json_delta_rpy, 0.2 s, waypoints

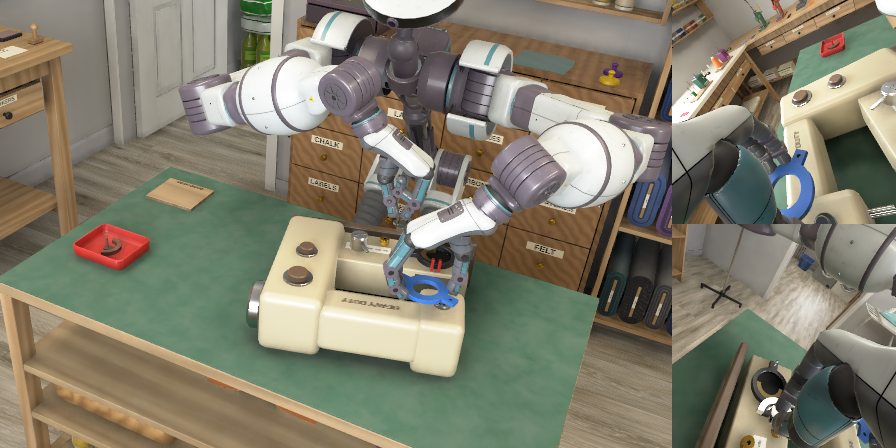R 703 203 189, 0 -1 -100, -6 100 -1, 0, tips 21 47 153, 25 68 155, 9 56 78. L 874 312 168, 0 -1 -100, -51 86 -1, 65, tips 21 -12 153, 34 -97 155, 9 -97 155. Base. Camera 1873 537 874, -80 -31 -52, -41 91 8

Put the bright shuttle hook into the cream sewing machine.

{"right": {"position": {"x": -10.3, "y": 53.8, "z": -8.0}, "rotation": {"roll": 0.5, "pitch": -0.5, "yaw": -3.5}, "thumb": {"thumb_x": 1.3, "thumb_y": 8.2, "thumb_z": -2.5}, "index": {"index_x": 1.2, "index_y": -9.2, "index_z": -3.1}, "middle": {"middle_x": 0.0, "middle_y": 0.0, "middle_z": -0.1}}, "left": {"position": {"x": -0.5, "y": -0.6, "z": 0.2}, "grip": 0.42, "thumb": {"thumb_x": -0.2, "thumb_y": -12.0, "thumb_z": -0.1}, "index": {"index_x": -0.7, "index_y": 5.7, "index_z": -0.5}, "middle": {"middle_x": 0.1, "middle_y": 5.8, "middle_z": -1.0}}}
